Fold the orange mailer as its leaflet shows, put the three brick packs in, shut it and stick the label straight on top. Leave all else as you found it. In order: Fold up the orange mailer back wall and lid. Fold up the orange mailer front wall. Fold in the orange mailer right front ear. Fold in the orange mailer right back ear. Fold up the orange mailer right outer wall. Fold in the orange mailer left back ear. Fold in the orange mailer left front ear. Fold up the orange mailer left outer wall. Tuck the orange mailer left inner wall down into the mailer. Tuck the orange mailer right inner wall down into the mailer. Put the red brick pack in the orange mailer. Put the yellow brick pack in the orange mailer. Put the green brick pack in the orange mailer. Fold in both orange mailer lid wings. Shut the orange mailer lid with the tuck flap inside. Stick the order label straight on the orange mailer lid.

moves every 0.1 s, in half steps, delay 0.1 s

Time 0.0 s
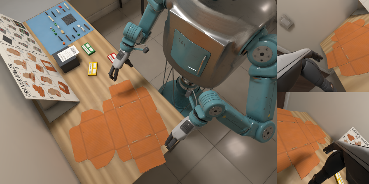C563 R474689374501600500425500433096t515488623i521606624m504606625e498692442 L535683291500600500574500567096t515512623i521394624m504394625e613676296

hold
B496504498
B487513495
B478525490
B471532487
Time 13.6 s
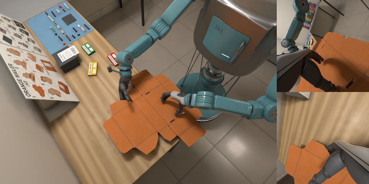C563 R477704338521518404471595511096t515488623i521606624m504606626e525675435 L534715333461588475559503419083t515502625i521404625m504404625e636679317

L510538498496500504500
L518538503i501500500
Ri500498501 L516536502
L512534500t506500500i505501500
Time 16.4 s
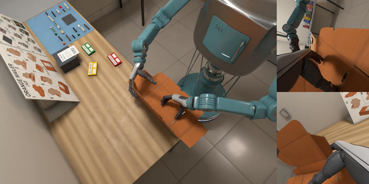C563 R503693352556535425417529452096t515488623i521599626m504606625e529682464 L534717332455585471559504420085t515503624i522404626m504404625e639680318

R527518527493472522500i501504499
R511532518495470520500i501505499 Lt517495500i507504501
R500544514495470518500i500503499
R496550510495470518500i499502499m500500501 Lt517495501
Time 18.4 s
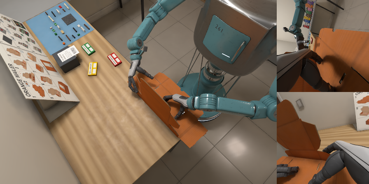C563 R499705366558554439422514438096t515488623i521604625m503602626e524677474 L535718333456585471560504420083t509503623i516403624m504406625e639680318

R481478529508530484500i500501500 Lm500499500
R513476536505528480500m501501500
R543478545499524476500i500498501 L506532500502502492500
R561488548493520472500 L504532498508502484500i505501501
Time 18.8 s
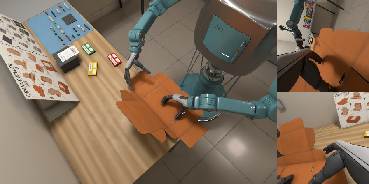C563 R495700374549552430413526458096t515488623i521607624m504606625e525675483 L535718333456585471560504420084t509503623i516404625m504405625e639680318

R567502546489516470500 L500530496515504476500
R575512540485512470500 L500530496519504473500
R581516536485510470500 L500532494521504471500
R583518534485510470500 L500532494521504471500
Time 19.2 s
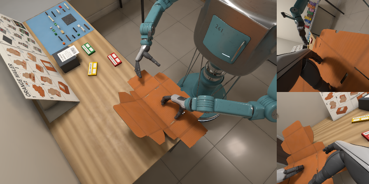C563 R510699384549536421415542467096t515488623i521606624m504607625e537675497 L535718332465591478560504420084t509503623i517404625m504405625e634678317

R583518532485512470500 L500532494521504473500
R587518531485514470500 L502534494523504475500t506498501
R589518531485516472500 L502534494523502475500
R587518527485516474500 L502534494523502475500
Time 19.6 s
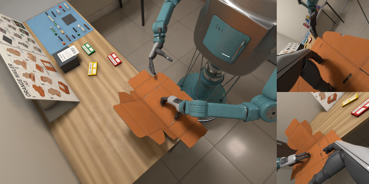C563 R528701391547516413423556469096t515488623i521606624m504607625e554675507 L534718332482598490561503420085t510504623i519404625m504405625e626674316

R581520518485518474500 L504534494525502475500
R568526500485518472500 L504536492525502477500
R555534482487518474500 L506536492527502477500
R545552465489520474500 L506536494527500477500
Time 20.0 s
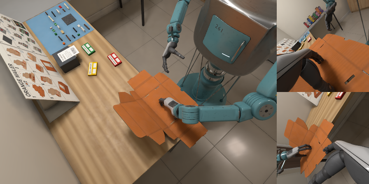C563 R545705395536497407432567472096t515488623i521606624m504607625e573674511 L533718332499600502561502421085t511505623i521404625m504405625e616670317

R539564455491520476500 L506536494525500479500
R523546467496512486500 L510538496516500486500
R506518486500504494500 L512538498510500492500
hold
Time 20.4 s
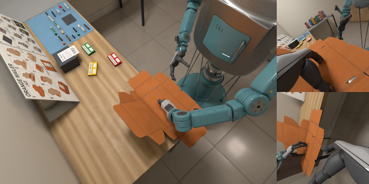C563 R553715388522486403440576475096t515488623i521606624m504607625e584680503 L533717331512598513561503421086t512505623i521405626m505405624e607664319

hold
hold
hold
R496502496
hold
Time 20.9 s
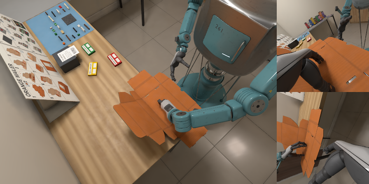C563 R553715388522486403440576475096t515488623i521606624m504607625e584680503 L533717331512598513561503421086t512505623i521405626m505405624e607664319

hold
R498502498
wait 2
R477504465500498500500
R460502437500496502500
R472474449504498508500
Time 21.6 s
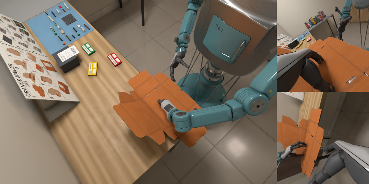C563 R552716386522486404440576475096t515488623i521606624m504607625e583682500 L533717331512598513561503421086t512505623i521405626m504405624e607664319

R495446480510498514500
R500442492513496522500 L516538500508498498500
R492450488513490528500e510504486
R484458484513488530500e478510491
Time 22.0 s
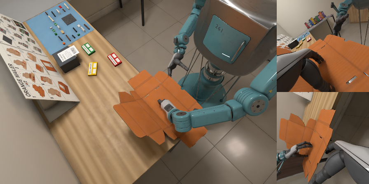C563 R549708379526494404434571477096t515488623i520609623m504607625e592686491 L533717331512598514561503421086t512505623i521405626m505405624e607664319

R481466479511486530500i503495502e464516489
R477476475509484530500e452520485
R471486471509480530500i504494502e439520482 L514538498
R465494469509478530500i505497502e425516482
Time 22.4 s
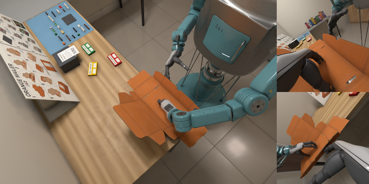C563 R545701375537511408421556475096t515488623i518605624m504607625e582690487 L533717331512598513561503421086t512505623i521405626m504405624e607665319

R463500469509478528500e414512483
R461510471509478526500i505502500
R463518473509478524500i505504499
R475514481506484516500i501503499
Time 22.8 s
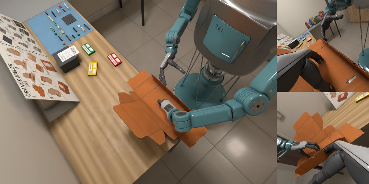C563 R539701371546524415416544467096t515488623i522603625m503605626e569692484 L533717331512598513561503421086t512505623i521405626m504405624e607664319

Ri498502499
Rm501505499
hold
R498506502m501506499
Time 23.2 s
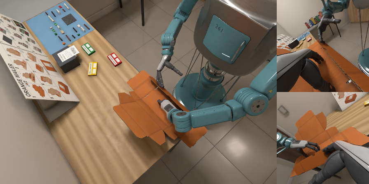C563 R537703369550529418416539462096t515488623i522603625m504603626e562691483 L533717331512598513561503421086t512505623i521405626m504405624e607664319

R513508530496500502500
R528512561494502506500m501507499
R530526577496504506500m500505499
R516536577498504506500
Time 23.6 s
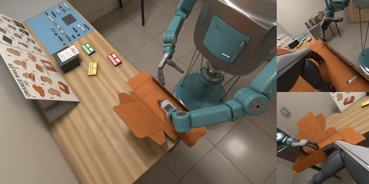C563 R540703375549528417415536462096t515488623i521603625m505607626e566689491 L533717331512598513561503421086t513505623i521405626m504405624e607664319

R484530576m499499500
R456514571m499497500
R441498530502496500500
R439488482506492502500m500498500
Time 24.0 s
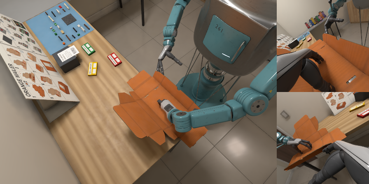C563 R536708393547529416413533463096t515488623i521603625m504608625e559675509 L533717331512598513561503421086t513505623i521405626m504405624e607664319

R442484444508488504500
R452484427508486504500
R484486423508484504500i500506498
R520488429508484506500
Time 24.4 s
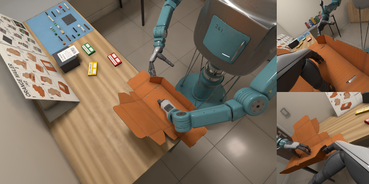C563 R526705382553534422416532457096t515488623i521602625m504607625e545680496 L533717331512598513561503421086t513505623i521405626m504405624e607664319

R544494445508486506500i501506498 L516538500
R547498463506486504500i501503499
R531502483504492502500
Ri500498501
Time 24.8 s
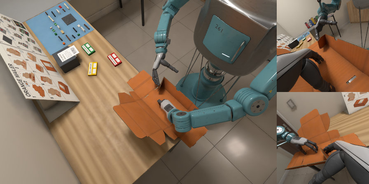C563 R534704373559540430419531450096t515488623i521609623m504607625e545684489 L533717331512598513561503421086t513505623i521405626m504405624e607664319

R502502496
Ri500498501m500499501
R496502498
R476500509498504498500
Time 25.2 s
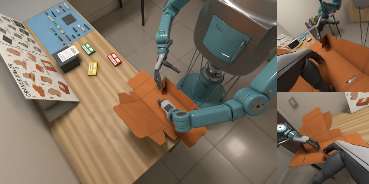C563 R535704372559540430419531450096t515488623i521607624m504607625e546685488 L533717331512598513561503421086t512505623i521405626m504405624e607664319

R453496523496508496500
R445490536496510496500e479468539
R445486542496510496500e477460545
R441486538498508498500e471458537
